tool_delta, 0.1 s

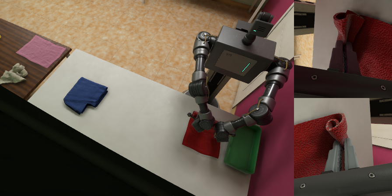R 434 1232 472, 31 71 63, 31 -71 64, 7. L 580 1233 395, 31 71 63, -32 71 -63, 4. Base. Camera 1272, 1 89 45, 100 -1 0

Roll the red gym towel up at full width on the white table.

R500500500500500500498 L500500500500500500498 B500500500
